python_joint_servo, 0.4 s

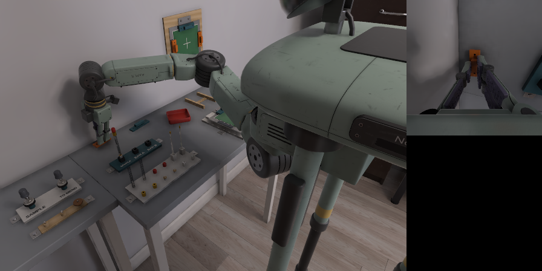R joints 25 107 -88 89 -84 86 147, 789 208 36, 21 3 -98, -97 -14 -22, 11. Torso joints 608. Base. Camera -14 483 567, 58 -57 -58, -71 -70 -3
arm.servo_j([0.430, 1.861, -1.530, 1.552, -1.463, 1.494, 2.562])
arm.gripper.move(0.011)
torso.move(0.608)
base.move(0.000, 0.000, 0.000)

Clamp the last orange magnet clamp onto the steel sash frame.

arm.servo_j([0.576, 1.906, -1.403, 1.650, -1.374, 1.544, 2.345])
arm.gripper.move(0.000)
